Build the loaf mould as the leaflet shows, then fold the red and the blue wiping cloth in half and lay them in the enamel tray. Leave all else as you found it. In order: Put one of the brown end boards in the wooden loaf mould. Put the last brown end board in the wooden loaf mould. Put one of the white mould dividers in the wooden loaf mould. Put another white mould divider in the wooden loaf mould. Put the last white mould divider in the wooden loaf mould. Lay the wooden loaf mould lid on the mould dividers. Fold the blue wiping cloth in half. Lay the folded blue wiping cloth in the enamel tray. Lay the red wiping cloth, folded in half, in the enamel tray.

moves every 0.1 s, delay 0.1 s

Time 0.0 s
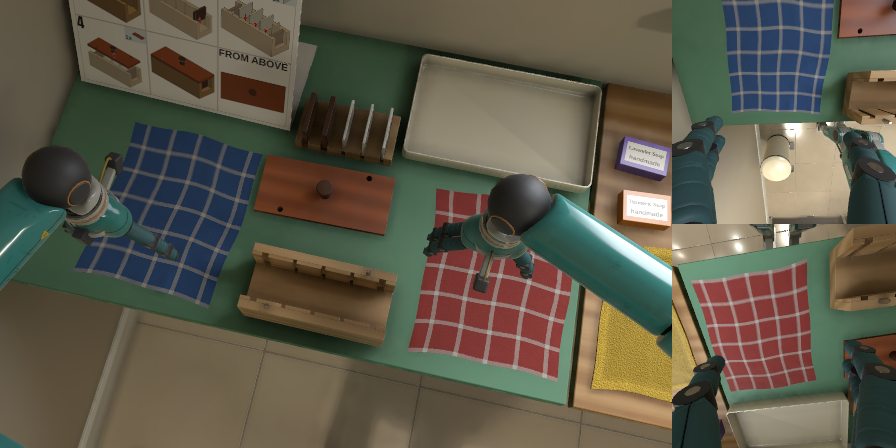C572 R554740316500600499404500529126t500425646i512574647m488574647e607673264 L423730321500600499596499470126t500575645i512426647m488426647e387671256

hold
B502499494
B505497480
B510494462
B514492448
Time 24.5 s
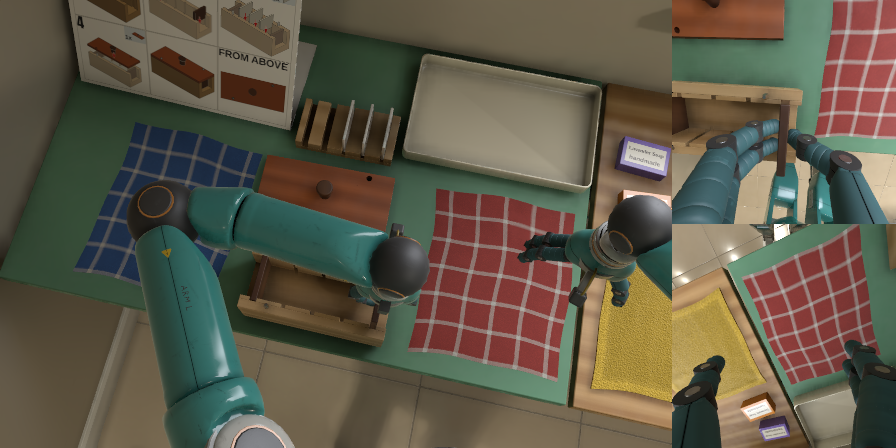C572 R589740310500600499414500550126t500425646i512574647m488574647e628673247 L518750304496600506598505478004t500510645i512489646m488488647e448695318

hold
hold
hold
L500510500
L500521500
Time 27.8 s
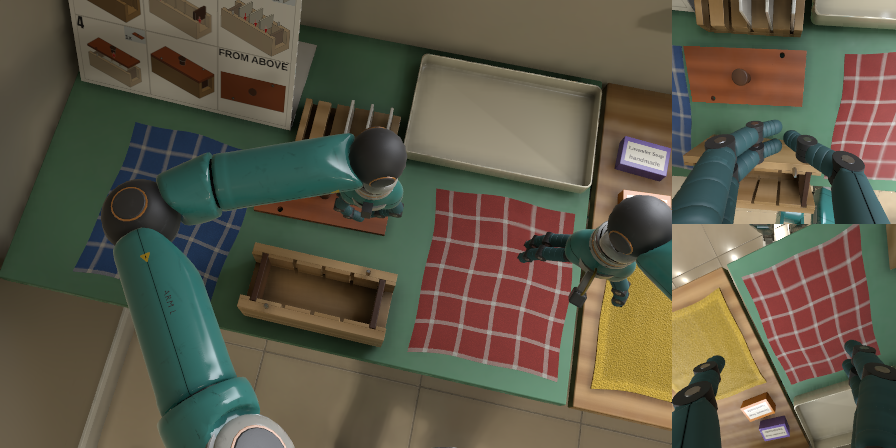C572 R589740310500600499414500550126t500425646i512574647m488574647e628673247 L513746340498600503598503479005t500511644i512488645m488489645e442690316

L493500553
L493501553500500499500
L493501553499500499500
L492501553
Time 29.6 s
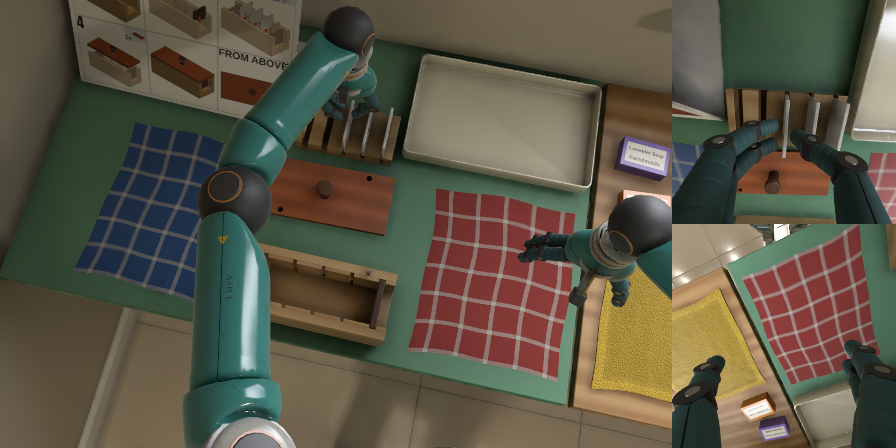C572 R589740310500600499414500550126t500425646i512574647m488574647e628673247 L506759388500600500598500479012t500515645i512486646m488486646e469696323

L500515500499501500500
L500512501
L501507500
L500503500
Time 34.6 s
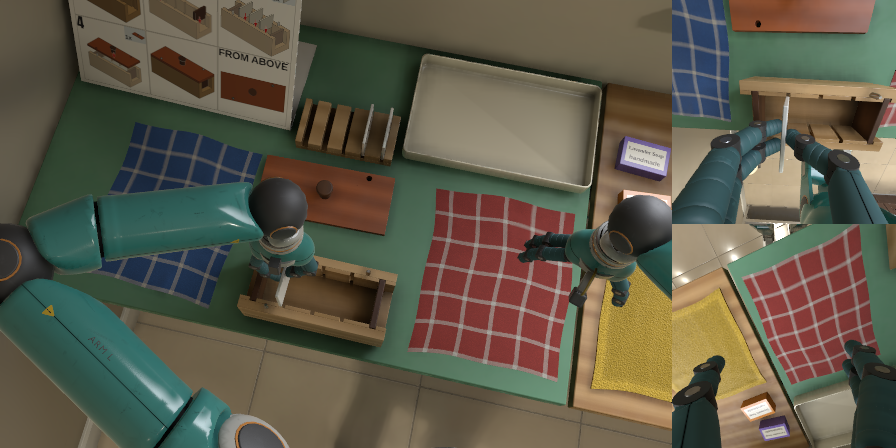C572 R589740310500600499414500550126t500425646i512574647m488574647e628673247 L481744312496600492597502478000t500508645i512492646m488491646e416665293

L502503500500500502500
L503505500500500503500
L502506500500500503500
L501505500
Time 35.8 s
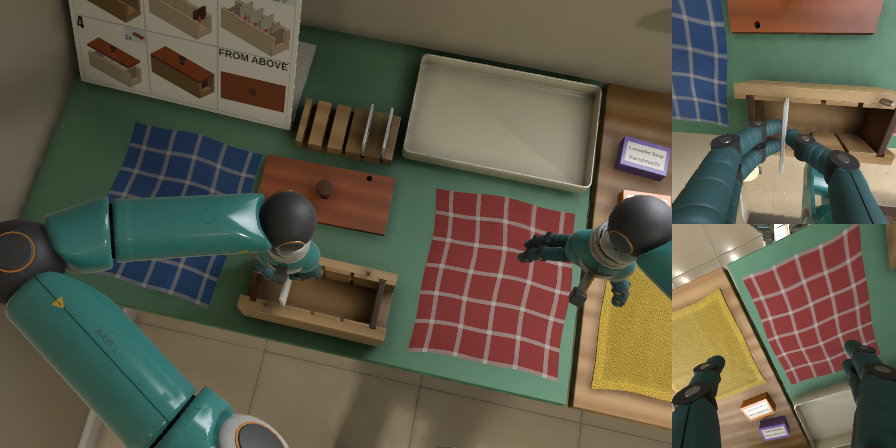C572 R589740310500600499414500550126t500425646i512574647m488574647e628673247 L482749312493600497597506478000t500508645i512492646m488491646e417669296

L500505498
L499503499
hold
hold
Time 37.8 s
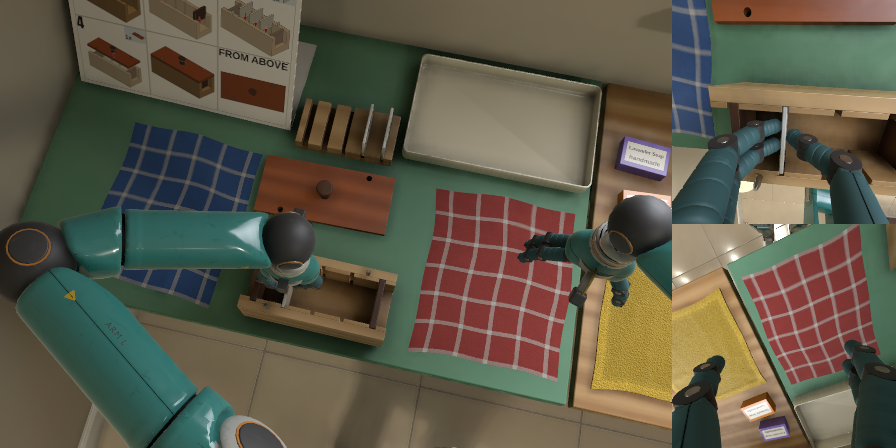C572 R589740310500600499414500550126t500425646i512574647m488574647e628673247 L482761312494600499597506478005t500511646i512489647m488489646e417676298

hold
hold
hold
L500497500
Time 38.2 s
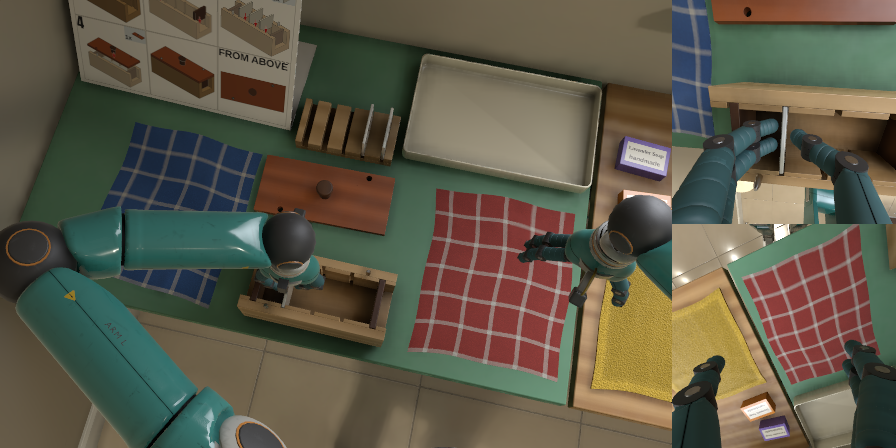C572 R589740310500600499414500550126t500425646i512574647m488574647e628673247 L482761312494600499597506478013t500516646i512486647m488485646e417676298

L500486500
L501474502
L505467510
L509467520500500500500
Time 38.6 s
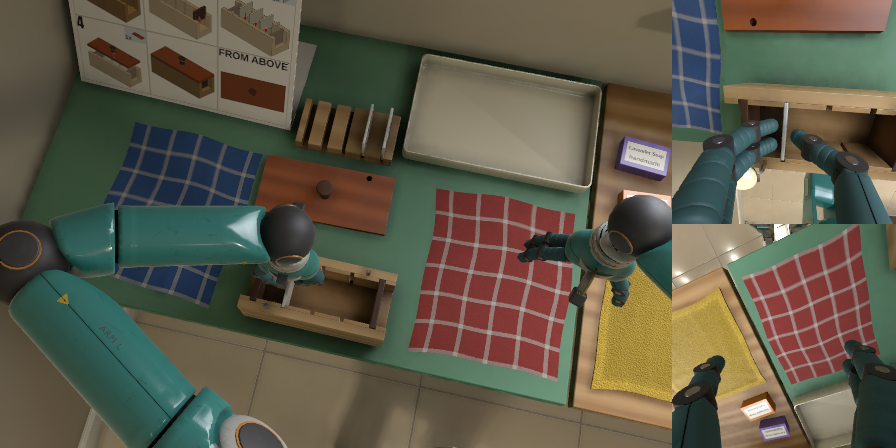C572 R589740310500600499414500550126t500425646i512574647m488574647e628673247 L482753313494600500597506478013t500516646i512485647m488485646e417672296

Re500500500 L515479534500499499500e511508513
L519493543
L521500547500500499500
L521501547
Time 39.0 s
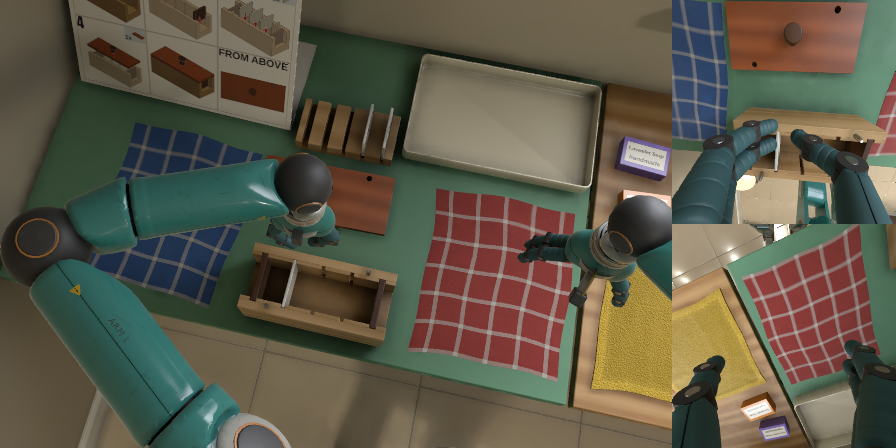C572 R589740310500600499414500550126t500425646i512574647m488574647e628673247 L488746325495600499598505479013t500516646i512485647m488485646e421675302

L521500547501500499500
L521500547501500498500
L521500548
L521501547
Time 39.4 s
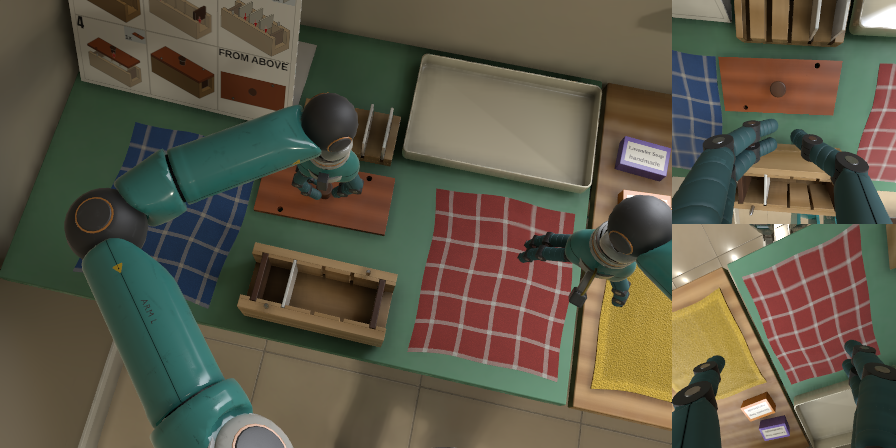C572 R589740310500600499414500550126t500425646i512574647m488574647e628673247 L498746349497600499598503479013t500516646i512485647m488485646e433686311

L521500547501500499500
L520501547
L520501548501500499500
L520505547501500498500
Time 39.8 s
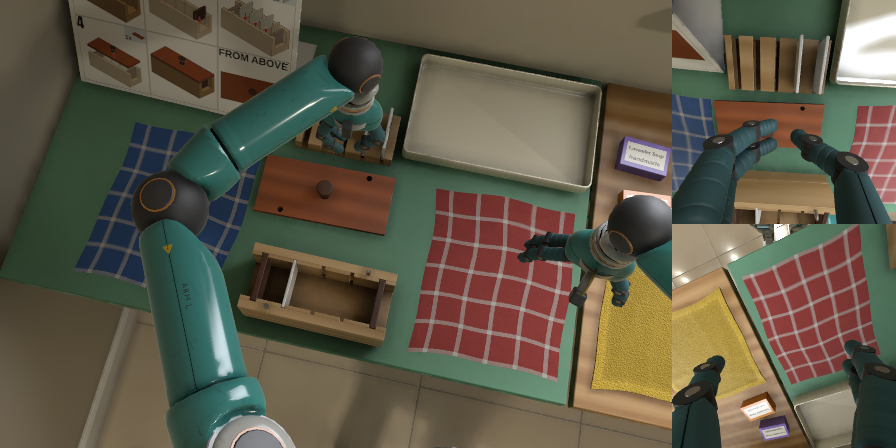C572 R589740310500600499414500550126t500425646i512574647m488574647e628673247 L507746369498600499598502478013t500516646i512485647m488485646e450691319

L518515540
L514525531
L508527520
L502524510
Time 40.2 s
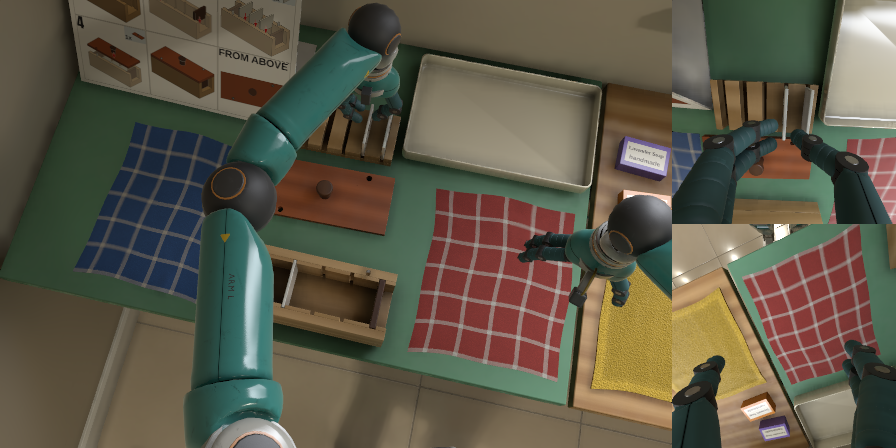C572 R589740310500600499414500550126t500425646i512574647m488574647e628673247 L515754384500600499598500478013t500516646i512485647m488485646e471693323

L500514503
hold
hold
hold
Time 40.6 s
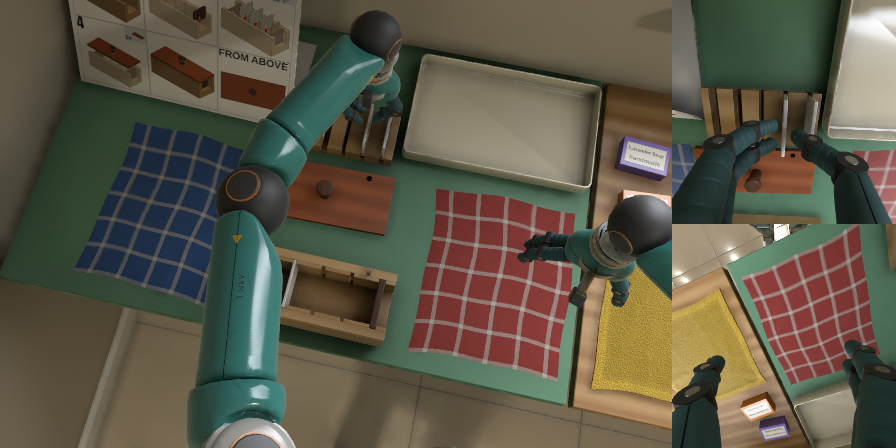C572 R589740310500600499414500550126t500425646i512574647m488574647e628673247 L515759386500600500598500479013t500516646i512485647m488485646e475696323

hold
L499508501
L499515501
L500516500
L500513500
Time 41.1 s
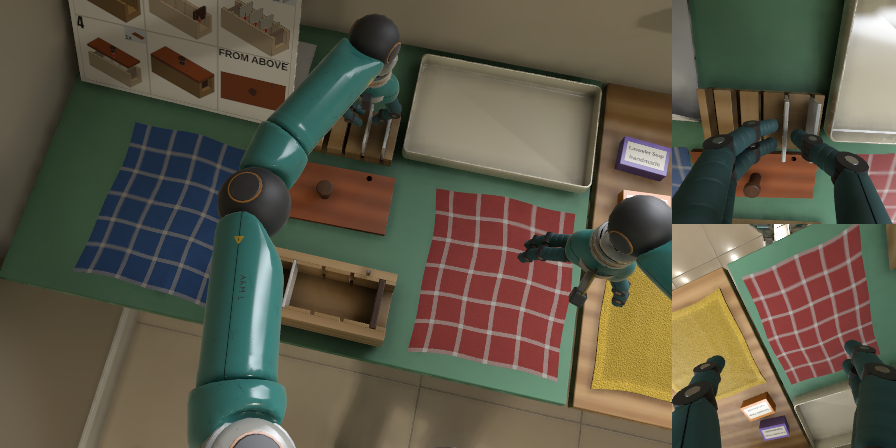C572 R589740310500600499414500550126t500425646i512574647m488574647e628673247 L515762386500600500598500478013t500516646i512485647m488485646e475697323

L499508500
hold
hold
Lt500496500i500504500m500503500
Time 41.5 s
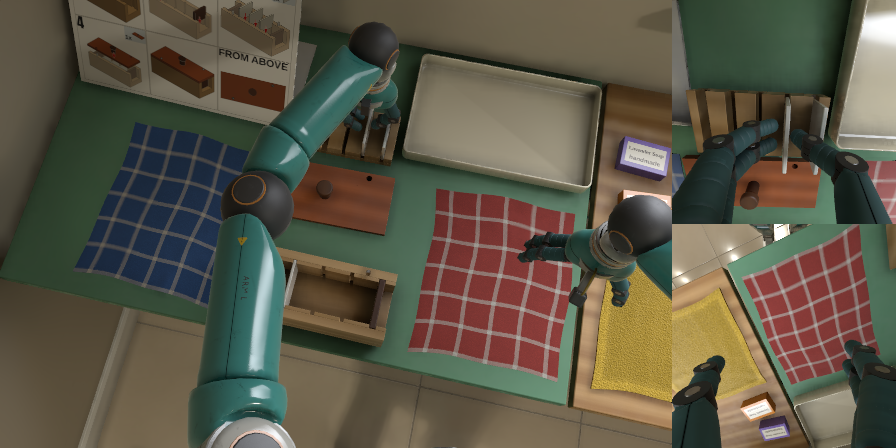C572 R589740310500600499414500550126t500425646i512574647m488574647e628673247 L514765386500600500598500479013t500516646i512485647m488485646e476699322

Lt500495500i500505500m500504500
Lt500495500i500505500m500504500
Lt500495500i500505500m500504500
Lt500495500i500505500m500504500
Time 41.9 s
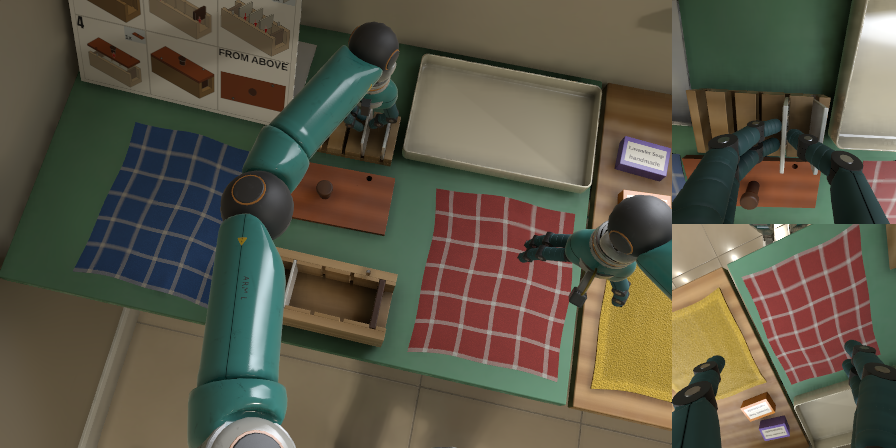C572 R589740310500600499414500550126t500425646i512574647m488574647e628673247 L514765386500600500598500479004t500511646i512490647m488489646e476699322

Lt500499500i500501500m500504500
Lt500498499i500502499m500501500
Lt500492496i500506497m500504498
Lt500486493i500511495m500508496
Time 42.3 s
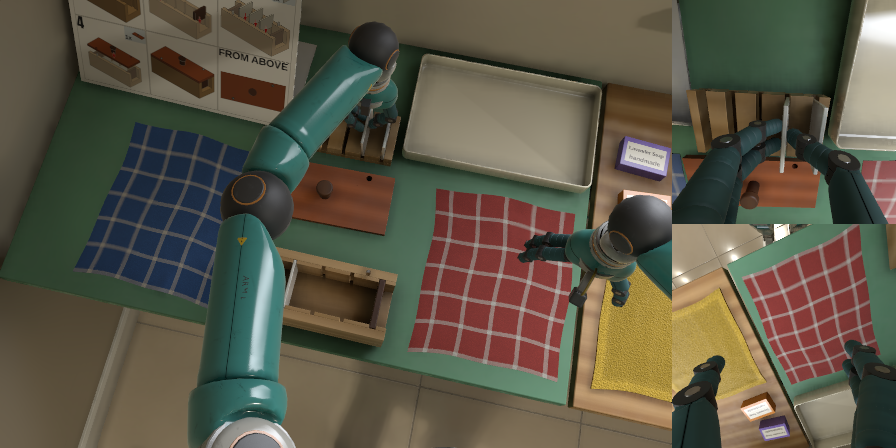C572 R589740310500600499414500550126t500425646i512574647m488574647e628673247 L514765386500600500598500479002t500510646i512491647m488491647e476699322

Lt500483491i500513494m500511494
Lt500484492i500513494m500511495
hold
hold
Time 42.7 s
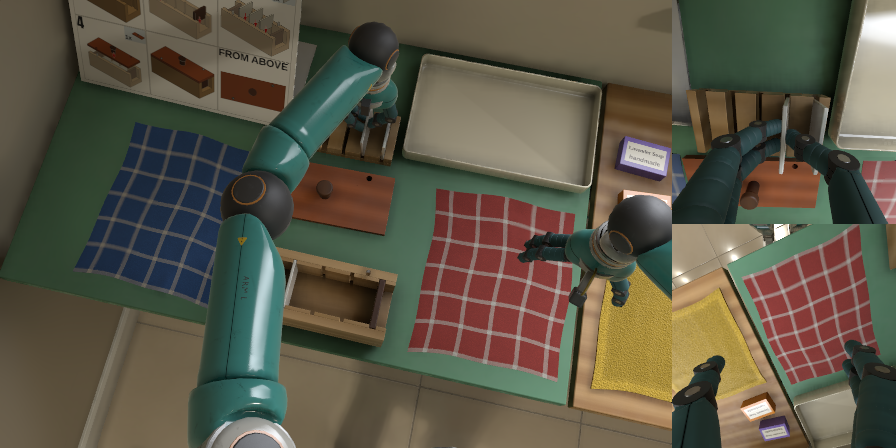C572 R589740310500600499414500550126t500425646i512574647m488574647e628673247 L514765386500600500598500479000t500508645i512492646m488491646e476699322

L500487500
L500473500
L500461500
L499457497499500500500
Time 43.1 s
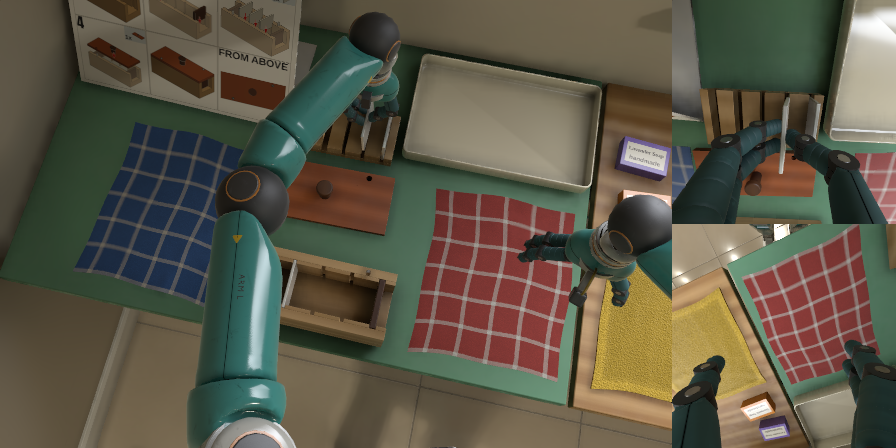C572 R589740310500600499414500550126t500425646i512574647m488574647e628673247 L514758386500600500598500479000t500508645i512492646m488491646e475696323

L497455487
L493459474
L488474461498500500500
L486489452498500501500
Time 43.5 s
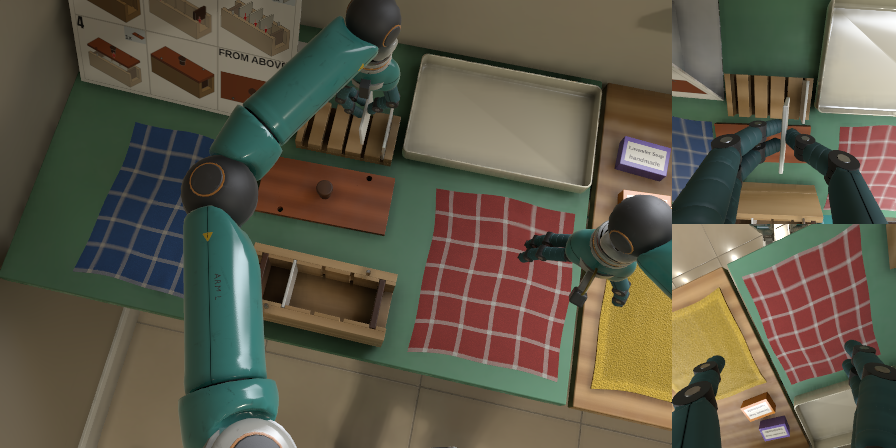C572 R589740310500600499414500550126t500425646i512574647m488574647e628673247 L512740378500600500598500478000t500508645i512492646m488491646e466688323

L485497448498500501500
L485499446497500501500
L485500446
L486500447497500501500
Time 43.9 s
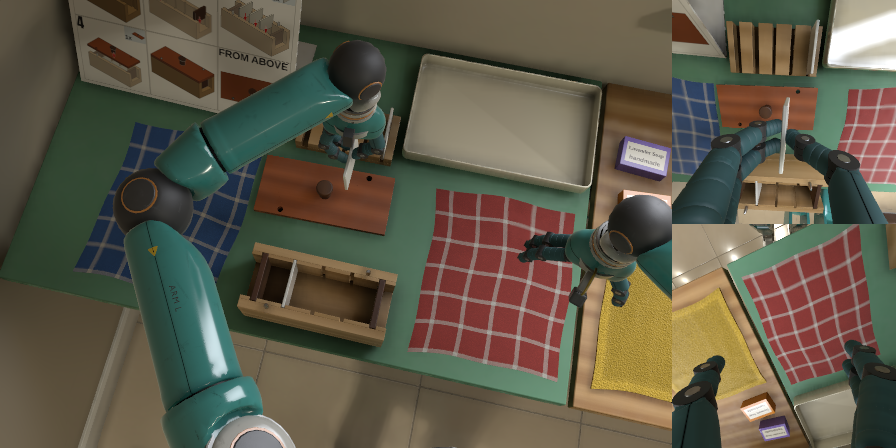C572 R589740310500600499414500550126t500425646i512574647m488574647e628673247 L506738356498600497598501478000t500508645i512492646m488491646e446687318

L485500447
L486500447497500501500
L486500446
L486501447497500500500
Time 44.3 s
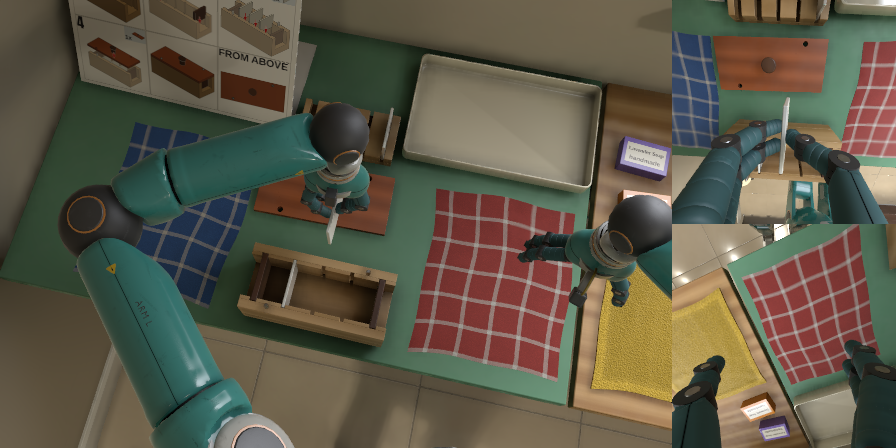C572 R589740310500600499414500550126t500425646i512574647m488574647e628673247 L500737333497600495598502478000t500508645i512492646m488491646e433682311

L486503449497500500500
L487507453497500501500
L492515469
L497520486
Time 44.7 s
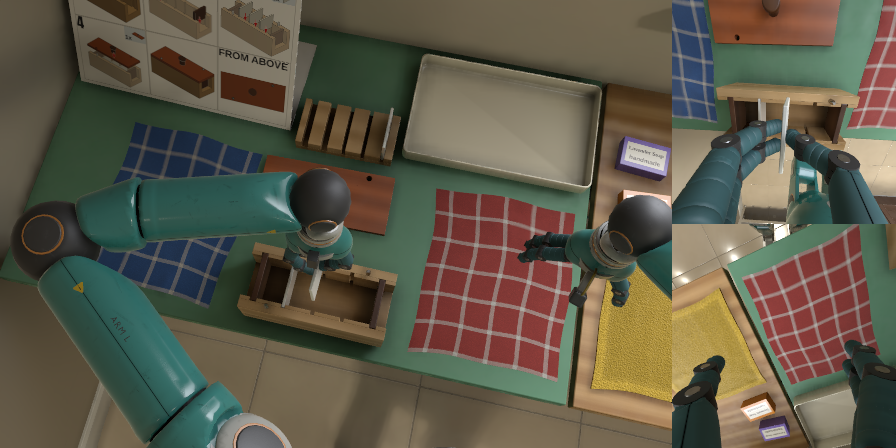C572 R589740310500600499414500550126t500425646i512574647m488574647e628673247 L494739312495600492598503478000t500508645i512492646m488491646e423676304

L499514496
hold
L500500500
hold
hold
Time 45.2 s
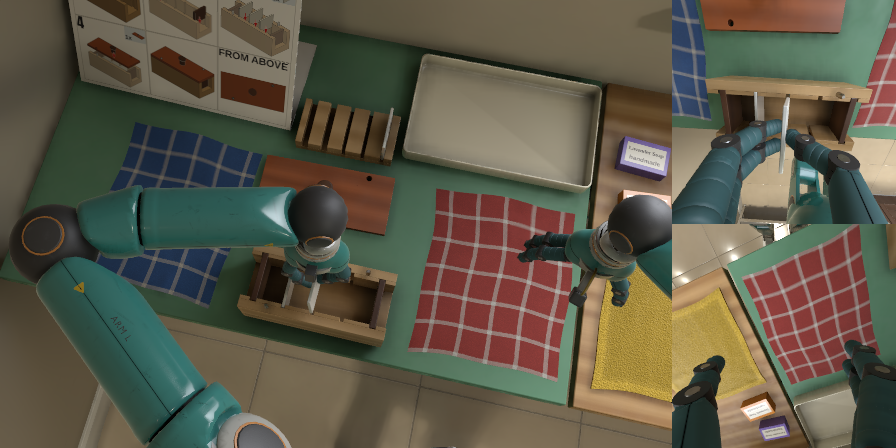C572 R589740310500600499414500550126t500425646i512574647m488574647e628673247 L493744310496600492598502478000t500508645i512492646m488491646e423677303

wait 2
L500501500500501501500
L501504499501501503500
L502505499502500504500
L503505499502500503500
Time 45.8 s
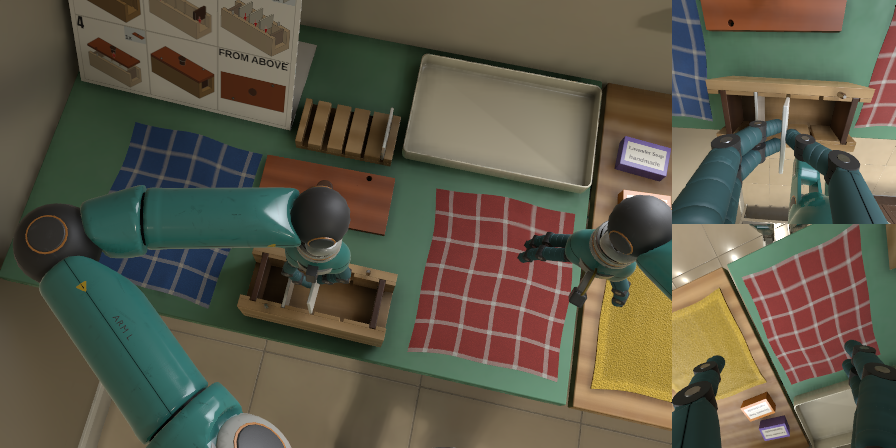C572 R589740310500600499414500550126t500425646i512574647m488574647e628673247 L493745310494599492597505477000t500508645i512492646m488491646e424678304

L501505499
L500505500501500501500
L500504502
L501503502
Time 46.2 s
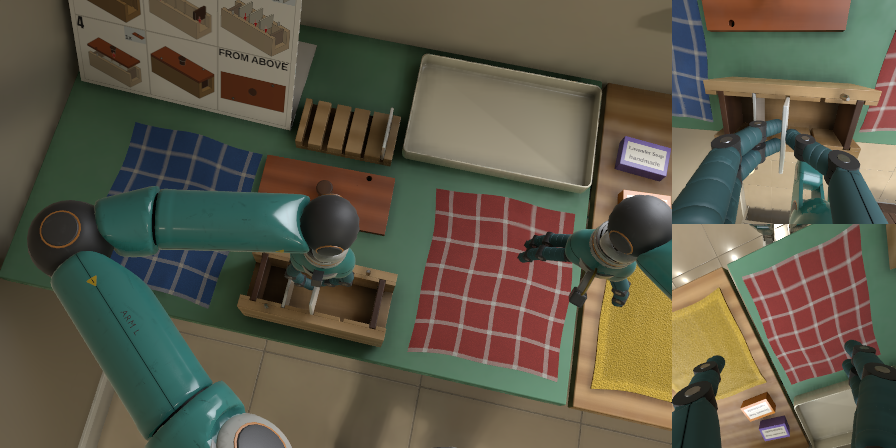C572 R589740310500600499414500550126t500425646i512574647m488574647e628673247 L494747310490599494597508478000t500508645i512492646m488491646e425681306

L500503500502500499500
L500504498503500499500
L499504498504500499500
L500505498504500499500
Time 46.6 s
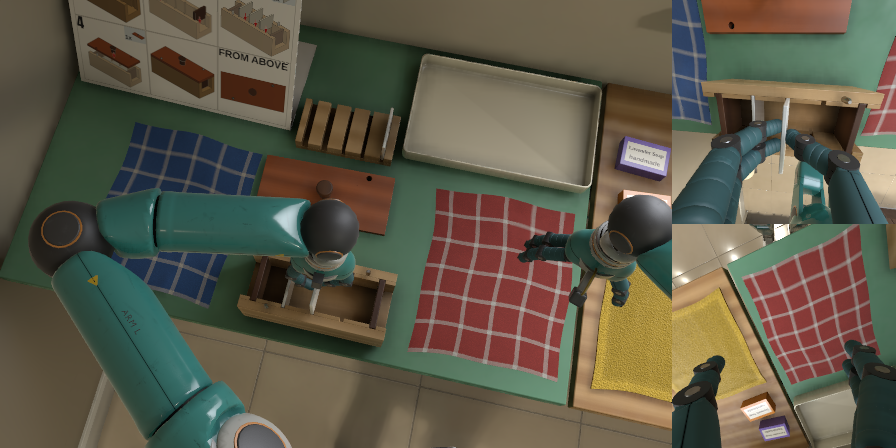C572 R589740310500600499414500550126t500425646i512574647m488574647e628673247 L494748310491600497597508478000t500508645i512492646m488491646e425682306

L500505498503500499500
L500505498502500499500
L499503499
hold
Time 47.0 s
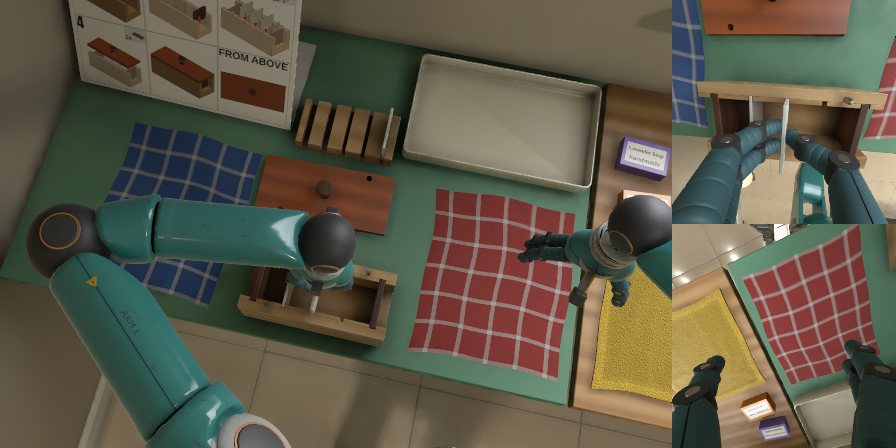C572 R589740310500600499414500550126t500425646i512574647m488574647e628673247 L494751309492600502597508478000t500508645i512492646m488491646e424682305

hold
hold
L500511500
L500522500
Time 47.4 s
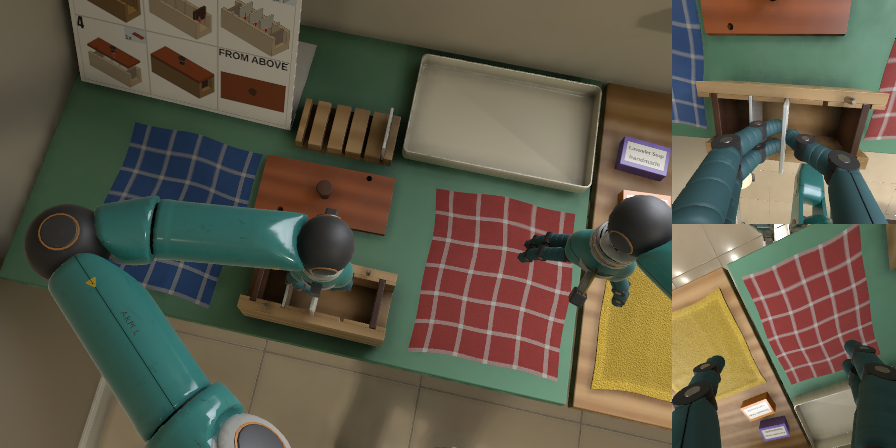C572 R589740310500600499414500550126t500425646i512574647m488574647e628673247 L494751309493600502597508478000t500508645i512492646m488491646e424682305

L500524500
L500520500
L500512500t500486493i500513494m500511495
hold
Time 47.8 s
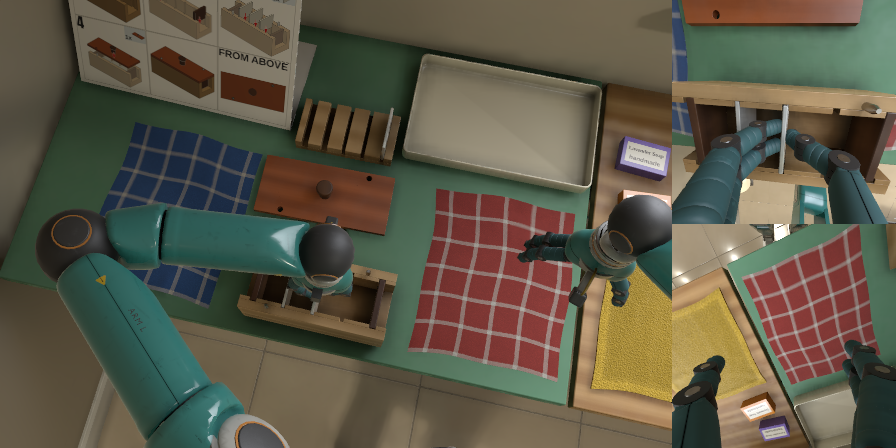C572 R589740310500600499414500550126t500425646i512574647m488574647e628673247 L494760309492600502597508478000t500508645i512492646m488491646e425687305

L500501500
hold
L500500500
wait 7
Lt500486494
Lt500493497i500506498m500505498
Lt500501500i500499500m500499500
Lt500502500i500498500m500498500
Lt500503500i500497500m500497500
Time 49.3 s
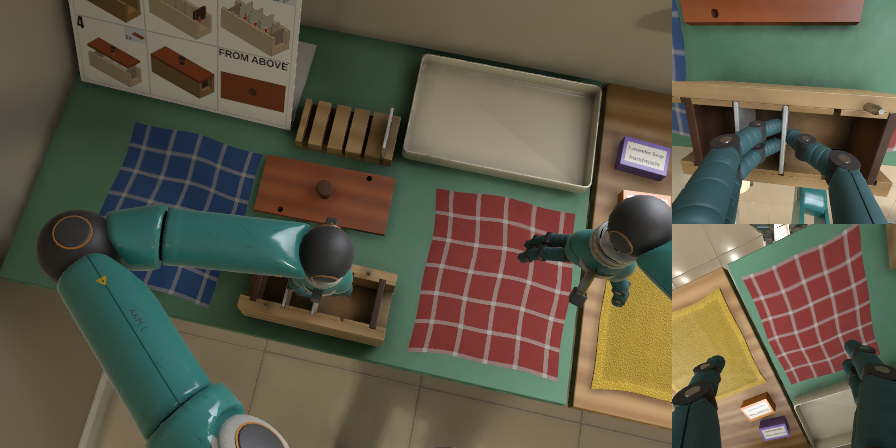C572 R589740310500600499414500550126t500425646i512574647m488574647e628673247 L494761309493600502597508478002t500510645i512491647m488490646e425688305

Lt500503500i500497500m500497500
Lt500505500i500496500m500496500
hold
hold
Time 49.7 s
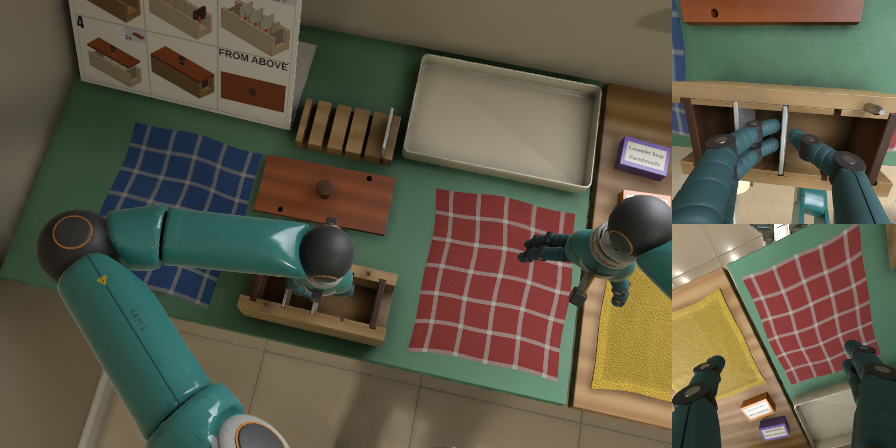C572 R589740310500600499414500550126t500425646i512574647m488574647e628673247 L494761309493600502597508478010t500514645i512487647m488487646e425688305

hold
Li500499500
L500492500m500500501
L500480500m500499501
L503470507m500500501
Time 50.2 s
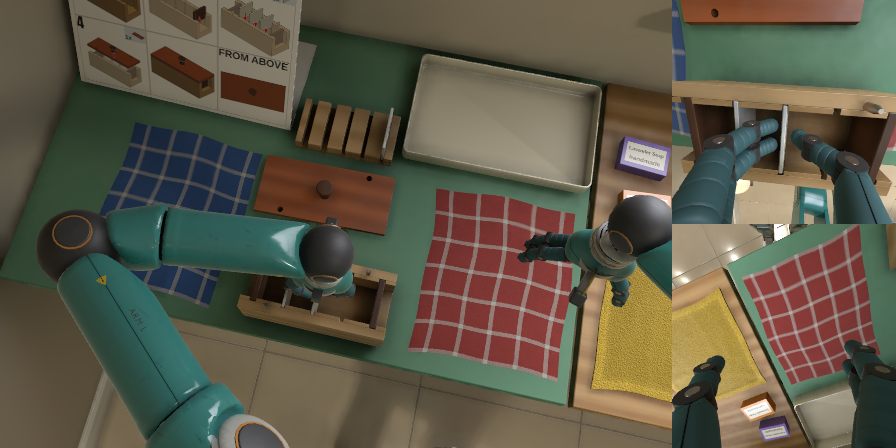C572 R589740310500600499414500550126t500425646i512574647m488574647e628673247 L494760309493600502597508478013t500516645i512485647m488485646e425687305

L506465517m500501500
L511473529
L516488540500500499500
L519498546500500498500
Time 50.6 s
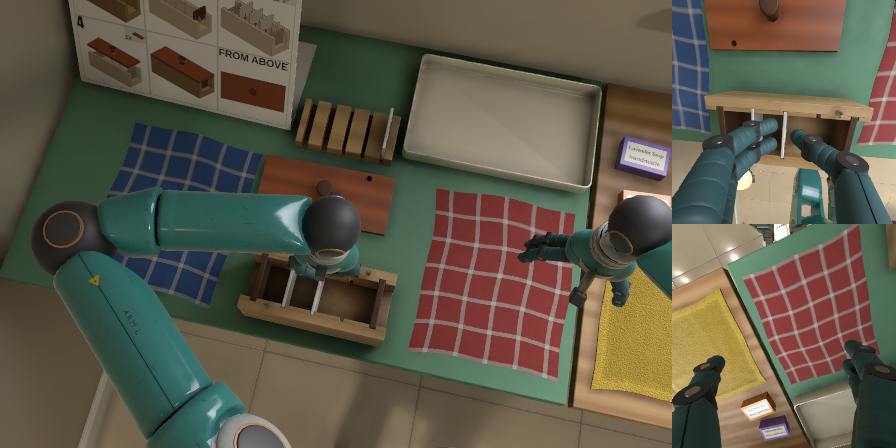C572 R589740310500600499414500550126t500425646i512574647m488574647e628673247 L496747316493600502597507478013t500516645i512485647m488485647e427683307

L519500548
L519500548500500499500
L519500548500500498500
L519500548
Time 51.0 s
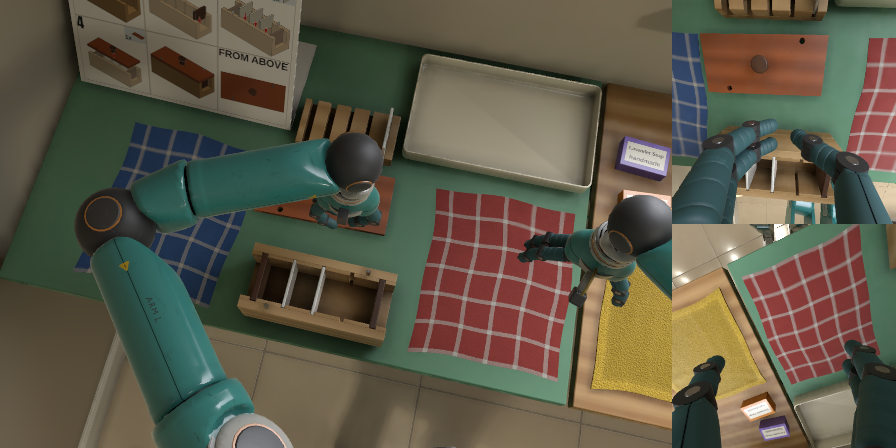C572 R589740310500600499414500550126t500425646i512574647m488574647e628673247 L505746336495600501597505478013t500516645i512485647m488486647e437689313

L519500548500500499500
L519500548500500499500
L519500548501500498500
L518501548501500498500
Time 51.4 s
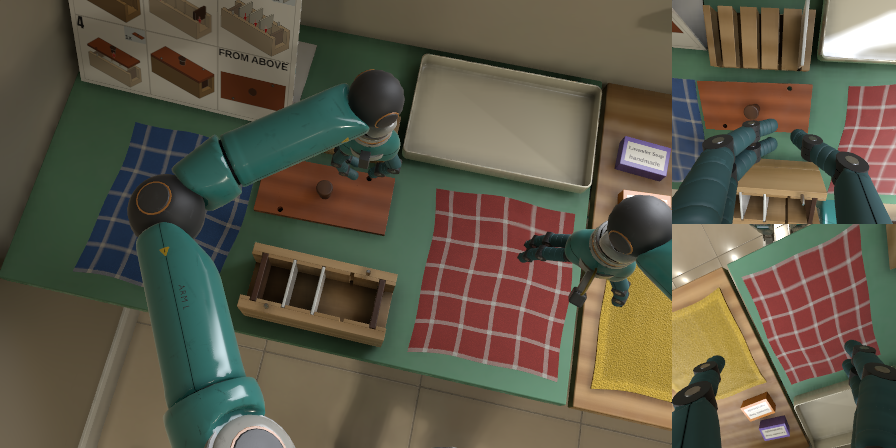C572 R589740310500600499414500550126t500425646i512574647m488574647e628673247 L513746357497600500598503478013t500516645i512485647m488486647e451693319

L519502548
L517510543501499499500
L515522537501499498500
L509528525501500499500
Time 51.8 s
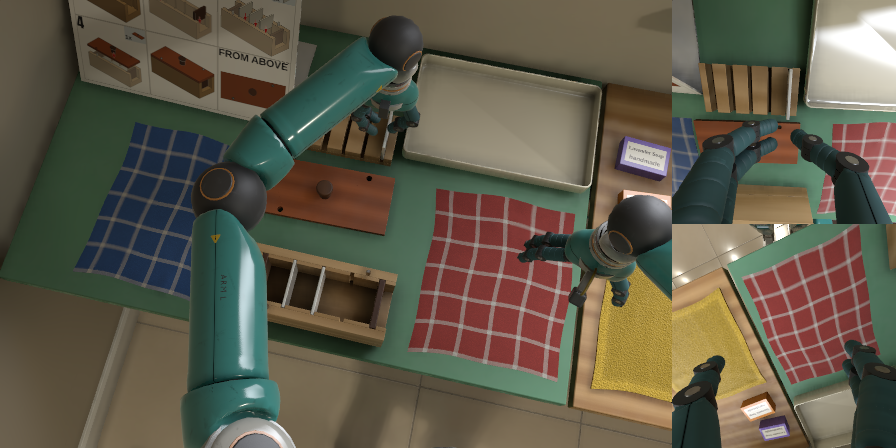C572 R589740310500600499414500550126t500425646i512574647m488574647e628673247 L521748377499600499598501479013t500516645i512485647m488486647e470693323

L504526512
L501517504
L500508501
hold
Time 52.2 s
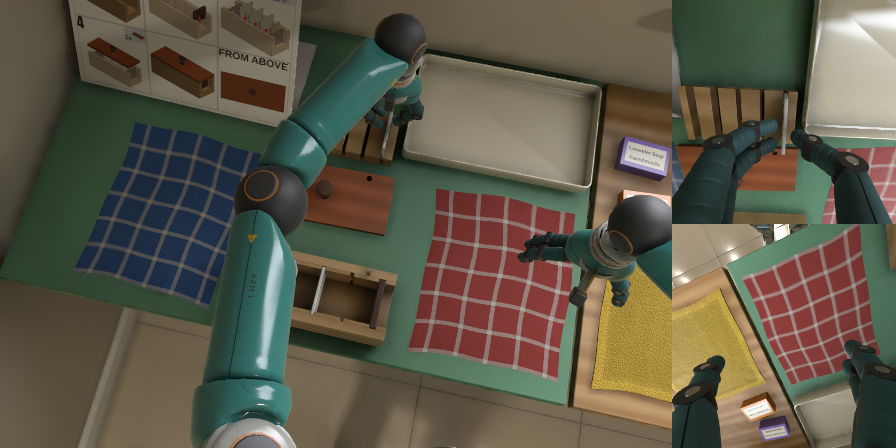C572 R589740310500600499414500550126t500425646i512574647m488574647e628673247 L523758384500600500598500478013t500516645i512485647m488486647e481696323

hold
hold
L500501501
L500507501
L500514500
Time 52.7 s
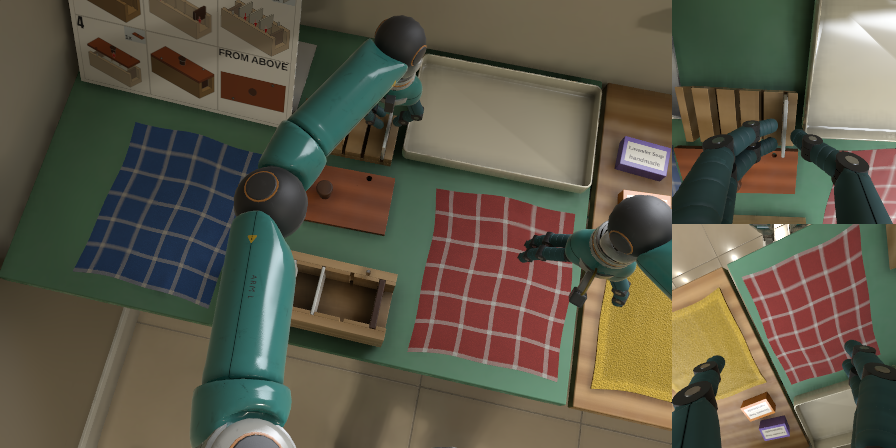C572 R589740310500600499414500550126t500425646i512574647m488574647e628673247 L523759384500600500598500479013t500516645i512485647m488486647e481696323

L499516500499500500500
L499514500
L500508500
hold
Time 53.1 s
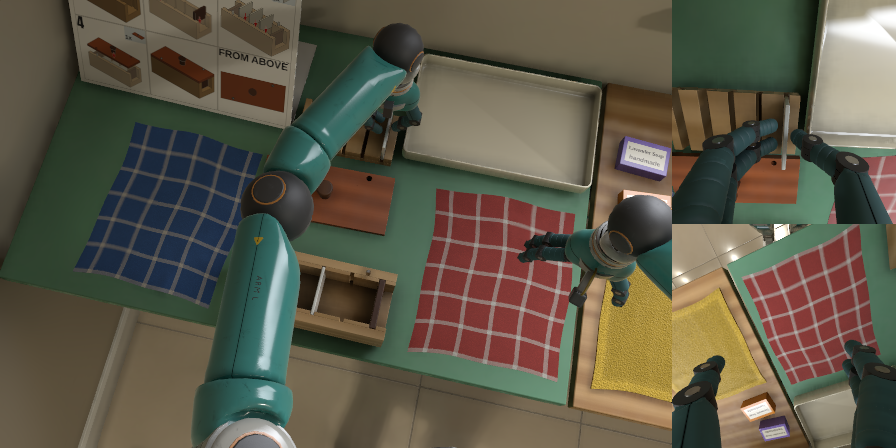C572 R589740310500600499414500550126t500425646i512574647m488574647e628673247 L523765384500600499598500479013t500516645i512485647m488486647e482699322

hold
Lt500496500i500504500m500505500
Lt500495500i500505500m500506500
Lt500495500i500505500
Lt500495500i500505500m500506500
